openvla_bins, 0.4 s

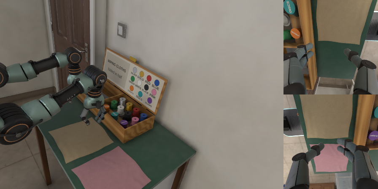R -223 119 860, -17 82 55, 75 -25 61, 33, tips 0 -26 145, 12 24 146, -12 24 147. L -337 20 1001, -5 87 49, -75 29 -59, 81, tips 0 44 146, 12 -53 146, -12 -55 147. Base. Camera 736, 13 -86 -50

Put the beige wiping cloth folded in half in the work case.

120 170 148 126 133 125 66 128 128 128 128 128 128 128 128 128 111 173 139 126 128 133 152 128 138 128 128 139 128 128 139 128 128 128 128
